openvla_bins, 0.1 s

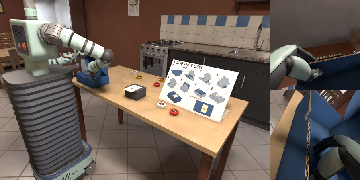R -366 -62 1436, -1 91 42, -34 -39 85, 67, tips 12 -1 104, 18 80 106, 4 79 105. L -400 -322 1447, 97 24 6, -25 96 12, 4, tips 14 -36 103, 18 -50 106, 3 -55 109. Base. Camera 545, 1 -91 -41

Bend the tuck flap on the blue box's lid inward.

128 128 128 128 128 128 212 128 128 128 128 128 128 128 128 128 127 122 125 120 124 135 50 127 134 128 128 124 128 128 125 126 128 128 128
